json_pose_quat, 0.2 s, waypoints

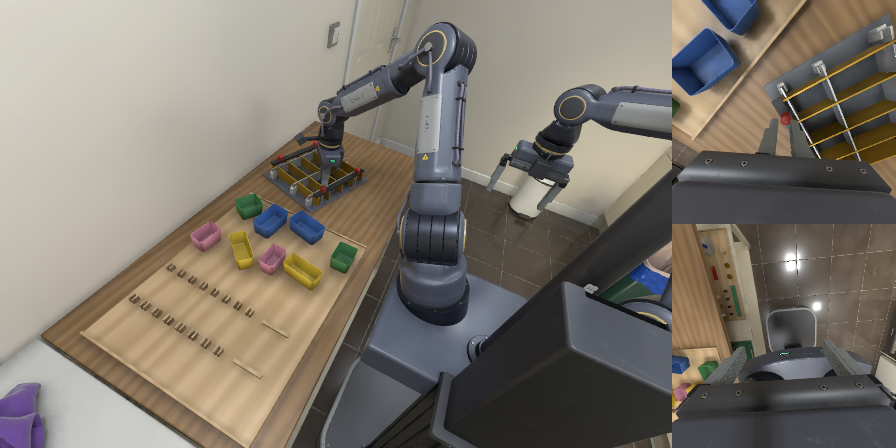R 305 52 283, 0 0 -100, 0 -100 0, 110. L 301 547 105, 0 0 -100, 79 62 0, 17. Base. Camera -434 251 695, 68 21 -70, 43 -89 15
{"right": {"position": [0.305, 0.052, 0.283], "rotation": [0.001, 1.000, 0.000, -0.001], "gripper": 0.110}, "left": {"position": [0.301, 0.547, 0.105], "rotation": [0.001, -0.437, -0.900, -0.001], "gripper": 0.017}, "base": [0.000, 0.000, 0.000]}

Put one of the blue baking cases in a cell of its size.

{"left": {"position": [0.283, 0.546, 0.107], "rotation": [0.001, -0.486, -0.874, 0.000], "gripper": 0.015}}
